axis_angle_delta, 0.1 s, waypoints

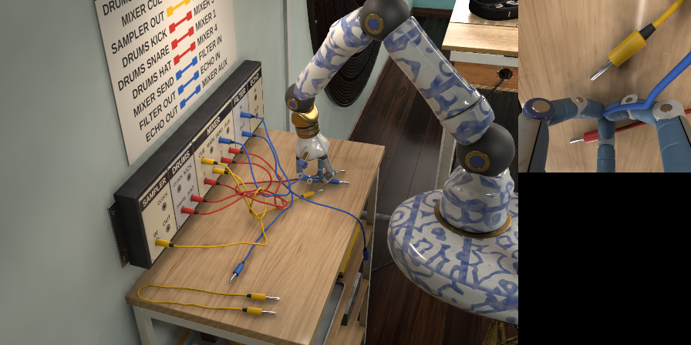R 445 -133 14, -20 -4 -98, 87 -46 -16, 0, tips 0 -8 133, 6 5 133, -5 5 133. Base. Camera 90 1079 896, 33 -76 -56, -93 -37 -5

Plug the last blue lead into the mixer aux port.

position: 0.2 0.0 -0.4; rotation: 0.52 -0.84 0.12 0.9; gripper: 3.7; thumb: 0.0 -2.0 0.0; index: 1.8 1.0 0.0; middle: -2.0 0.9 -0.1
base: 0.0 0.0 0.0
